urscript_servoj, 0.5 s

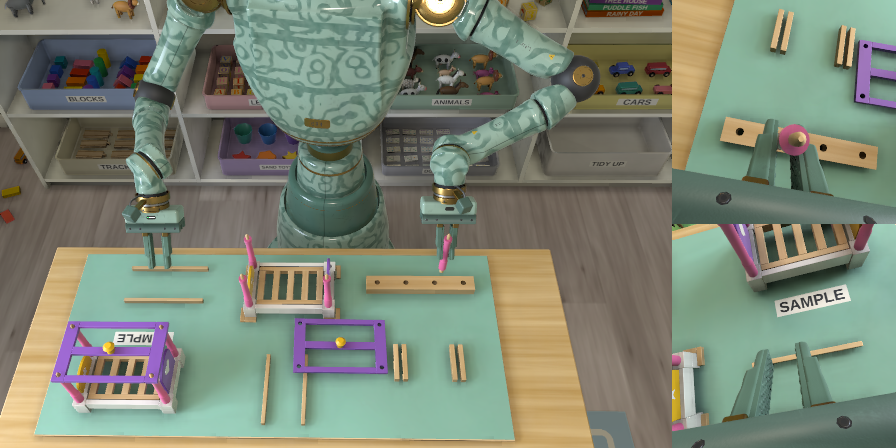R joints 15 30 -15 108 50 -87 -140, 510 -279 149, 57 9 -82, 14 -99 -1, 23. L joints 41 71 -76 129 38 -76 -76, 395 317 143, 55 8 -83, 13 -99 -1, 13. Torso joints 383. Base. Camera 1188 224 1273, -59 -11 -80, -15 99 -2
servoj([0.2547, 0.5306, -0.2646, 1.8866, 0.8767, -1.5121, -2.4443]) # right
rq_move(203) # right
servoj([0.7087, 1.2331, -1.3292, 2.2430, 0.6556, -1.3197, -1.3237]) # left
rq_move(225) # left
set_torso([0.383])
set_base([0.000, 0.000, 0.0000])

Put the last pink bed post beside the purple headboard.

servoj([0.2549, 0.5314, -0.2637, 1.8888, 0.8786, -1.5140, -2.4432]) # right
servoj([0.7773, 0.8609, -1.3448, 2.2698, 0.8407, -1.8378, -1.0704]) # left
rq_move(255) # left
set_base([0.000, 0.000, -0.0002])
